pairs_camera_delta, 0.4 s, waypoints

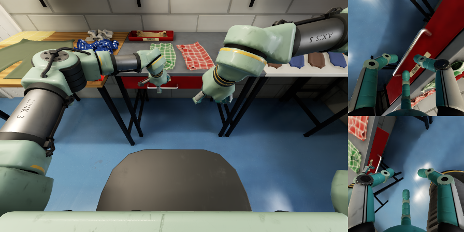R 123 -75 460, 0 15 99, -1 99 -15, 60, tips 0 -38 147, 32 19 147, -33 19 146. L -78 -175 725, 0 15 99, -87 -50 7, 41, tips 0 28 147, 25 -14 147, -25 -14 147. Base. Head 0 52. Camera 1205, 0 -62 -79

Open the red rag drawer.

R: position x=+0 y=+0 z=+0 grip=+1 index index_x=+0 index_y=+0 index_z=+0 middle middle_x=+0 middle_y=+0 middle_z=+0 | L: position x=+2 y=+5 z=+42 rotation rx=+0.1 ry=+0.0 rz=+0.0 grip=+1 thumb thumb_x=+0 thumb_y=-1 thumb_z=+0 index index_x=+0 index_y=+1 index_z=+0 middle middle_x=+1 middle_y=+0 middle_z=+0 | base forward=+0 left=+0 turn_left=+0.0
